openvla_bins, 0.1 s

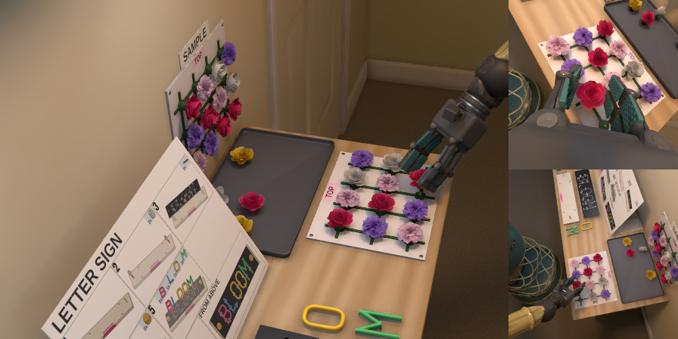R 322 6 1407, -58 78 21, -45 -53 72, 49. Base. Camera 963, -5 -78 -62

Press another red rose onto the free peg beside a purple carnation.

128 131 131 128 128 128 77 128 128 128
